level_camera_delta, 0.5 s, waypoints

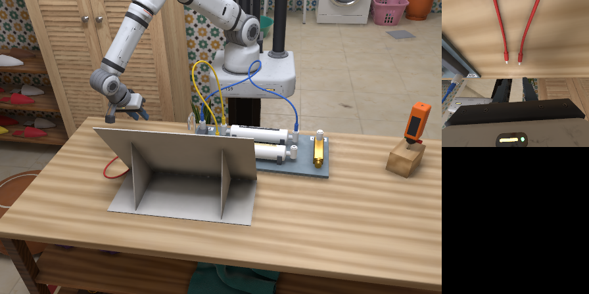R -307 701 1170, 28 84 46, -94 16 29, 30. Base. Camera 1597, -2 58 81, 100 3 0

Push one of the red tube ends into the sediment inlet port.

R495552501513512514501 B500500500
